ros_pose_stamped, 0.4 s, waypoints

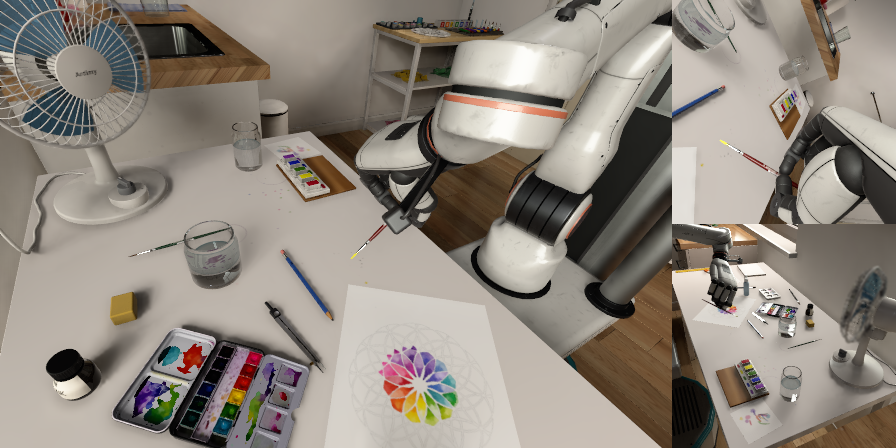R 374 -64 124, -44 -8 -90, 16 -99 2, 0, tips 24 56 155, 27 77 156, 9 64 89, -15 61 80, -31 58 73. Base. Camera 686 247 436, -41 -66 -63, -87 48 7
pose: {position: {x: 0.3736, y: -0.0635, z: 0.1240}, orientation: {x: 0.970, y: 0.076, z: -0.228, w: 0.026}}
gripper: {position: 0.0000}
thumb: {thumb_x: 0.0242, thumb_y: 0.0561, thumb_z: 0.1548}
index: {index_x: 0.0266, index_y: 0.0772, index_z: 0.1562}
middle: {middle_x: 0.0094, middle_y: 0.0642, middle_z: 0.0890}
ring: {ring_x: -0.0146, ring_y: 0.0612, ring_z: 0.0800}
little: {little_x: -0.0310, little_y: 0.0583, little_z: 0.0734}
base: {forward: 0.0000, left: 0.0000, turn_left: 0.000}

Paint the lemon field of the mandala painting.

pose: {position: {x: 0.3837, y: 0.0183, z: 0.0872}, orientation: {x: 0.986, y: 0.089, z: -0.142, w: 0.012}}
thumb: {thumb_x: 0.0256, thumb_y: 0.0611, thumb_z: 0.1520}
index: {index_x: 0.0276, index_y: 0.0718, index_z: 0.1533}
middle: {middle_x: 0.0094, middle_y: 0.0642, middle_z: 0.0889}
ring: {ring_x: -0.0141, ring_y: 0.0613, ring_z: 0.0801}
little: {little_x: -0.0305, little_y: 0.0588, little_z: 0.0734}
base: {forward: 0.0000, left: 0.0001, turn_left: 0.000}
